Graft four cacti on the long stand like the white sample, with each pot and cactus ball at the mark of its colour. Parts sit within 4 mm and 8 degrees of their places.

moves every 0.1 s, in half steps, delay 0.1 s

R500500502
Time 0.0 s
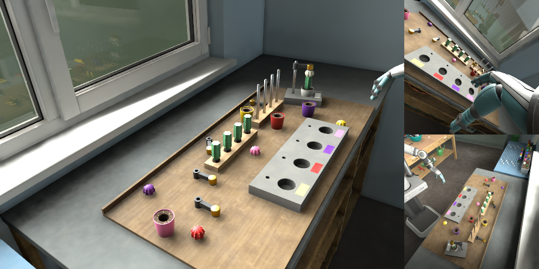C531 R612591428500600500433500575080t513490603i520589604m505590605e705521394

hold
Ri501500500
Rm501500500
Ri502500500m502500500
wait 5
B501502501
B505508503
B511517506
B517526510
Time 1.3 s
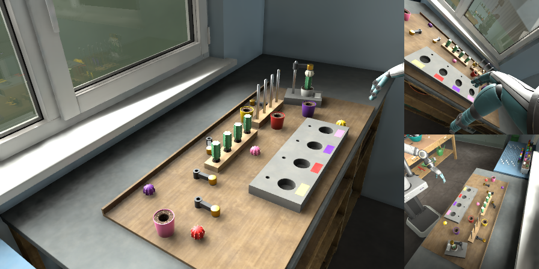C531 R610590427500600500433500574080t513490603i520589604m505590605e704521394

B521534513
B525541515
B529547517
B532552520
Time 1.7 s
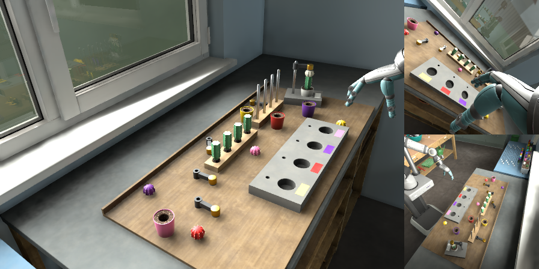C531 R591591419500600500430500572080t513490603i520589604m505590605e688521391

B534556522
B536559522
B537561523
B538561523
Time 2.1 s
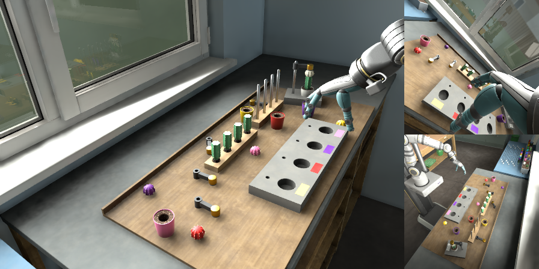C531 R561591406500600500426500567080t513490603i520589604m505590605e661521384

B537560523
B535557522
B533554520
B530549518
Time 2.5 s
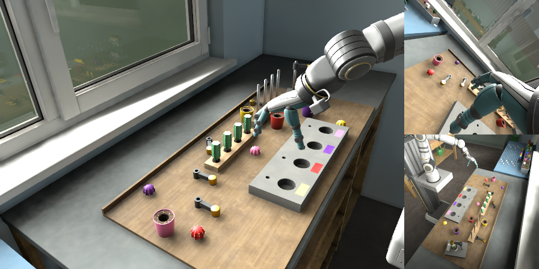C531 R531591390500600500421500562080t513490603i520589604m505590605e632521374

B527543516
B523536514
B518529511
B513521508
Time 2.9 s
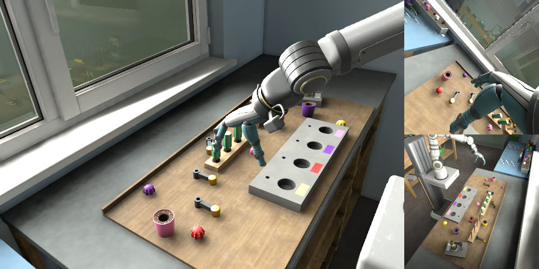C531 R511591378500600500419500558080t513490603i520589604m505590605e611521366

B507512505
hold
hold
hold
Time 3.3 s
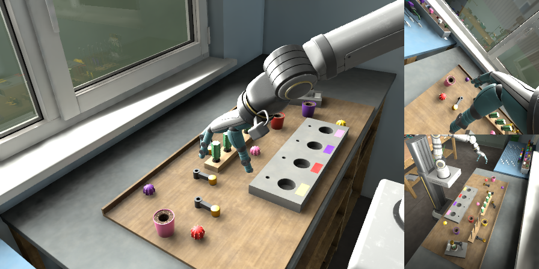C531 R506591374500600500418500557080t513490603i520589604m505590605e605521363

hold
R483500507500496500500t500501500i500496501m500498500
R466500515500490500500t500507501i500492501m500493500
R442514524500482500500t500509501m500489500
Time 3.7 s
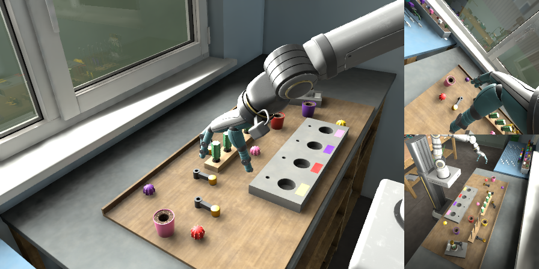C531 R506591375500600500417500556080t513490603i520587605m505589605e604521363

R422534530500476500500t500508501i500495500m500495500
R409552533500472500500i500497500m500495500
R403566536500470500500t500508501i500496500m500497500
R403576536500468502500t500501500i500499500m500498500
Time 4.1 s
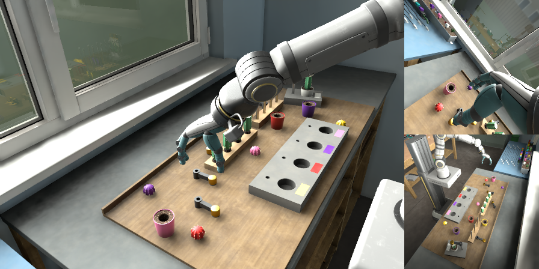C531 R493596379501600500411501545067t513499605i520579605m505580605e593523365

R407586535498468502500t500507500i500497500m500497500
R414594531498466502500t500497499i500501500m501500500
R426602529498468502500m500501500
R444604524500470502500m500501500
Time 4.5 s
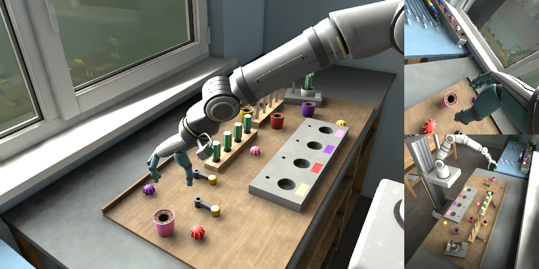C531 R477611384501600500404501527062t513503605i520578605m506578605e576530371

R458600516500472502500t500498500
R475584509500478502500
R489562504498482502500
R496536503
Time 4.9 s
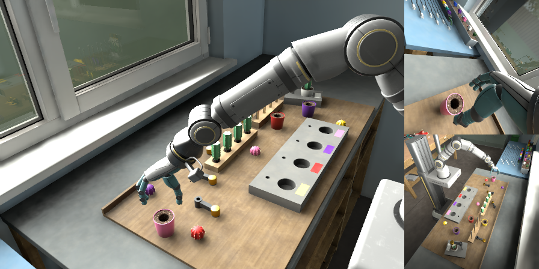C531 R470627387500600501401500512066t513500604i520579605m505579605e565540379

hold
hold
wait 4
R502498502
hold
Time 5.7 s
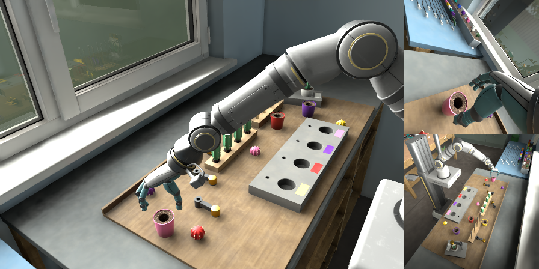C531 R470630387500600500400500509066t513500604i520579605m505579605e563543382

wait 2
R500516502t500503500i500498500m500497500
R500532502500500498500t500505500i500495500m500495500
R502546502t500505500m500495500
R502548502t500507500i500494500m500493500
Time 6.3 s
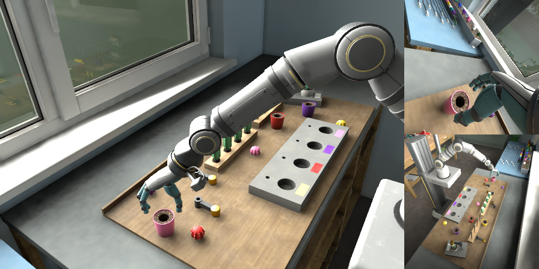C531 R470633387500600500400500509060t513503604i520575605m505575605e563543382

R502542502t500511500i500490500m500489500
R500530502t500503500i500499500m500499500
R500518502t500507500i500497500m500497500
Rt500510499i500497500m500497499
